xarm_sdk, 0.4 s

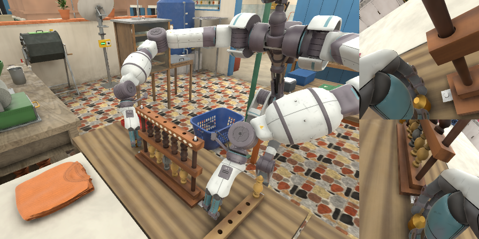R 767 -332 31, 0 0 -100, 55 83 0, 26, tips 21 33 153, 35 79 154, 9 79 154. L 819 169 33, 0 0 -100, -99 -16 0, 25, tips 21 -33 153, 35 -78 154, 9 -79 155. Base. Camera 1247 396 623, -65 -59 -49, -67 74 0
right.set_servo_cartesian([766.9, -332.1, 30.6, 179.9, -0.2, 146.4])
right.set_gripper_position(183)
right.move_thumb(20.8, 33.1, 152.8)
right.move_index(35.0, 78.6, 154.4)
right.move_middle(8.6, 79.4, 153.6)
left.set_servo_cartesian([819.3, 169.2, 33.2, -179.9, 0.1, -80.7])
left.set_gripper_position(181)
left.move_thumb(20.9, -33.0, 153.2)
left.move_index(35.0, -78.4, 154.3)
left.move_middle(8.8, -79.1, 154.7)
base.move(0.0, 0.0, 0.0)

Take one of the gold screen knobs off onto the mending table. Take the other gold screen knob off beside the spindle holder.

right.set_servo_cartesian([767.2, -332.1, 38.6, 179.9, -0.2, 146.4])
right.set_gripper_position(269)
right.move_thumb(20.7, 26.6, 152.3)
right.move_index(34.1, 88.3, 154.4)
right.move_middle(8.6, 87.9, 153.7)
left.set_servo_cartesian([819.3, 169.1, 37.6, -180.0, 0.1, -80.6])
left.set_gripper_position(269)
left.move_thumb(20.8, -26.6, 152.7)
left.move_index(33.8, -87.3, 154.3)
left.move_middle(8.8, -88.7, 154.8)
